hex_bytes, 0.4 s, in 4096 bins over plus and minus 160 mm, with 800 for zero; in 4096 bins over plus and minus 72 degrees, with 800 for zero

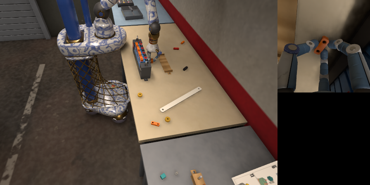R 117 740 985, 0 100 1, -100 0 0, 19, tips 0 -21 147, 16 9 146, -11 8 147. Base. Camera 1607, 2 75 66, 100 -3 0

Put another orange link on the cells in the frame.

7F680553280680B798FFF80086B7DB78A7BE7C58567C37B8800800800
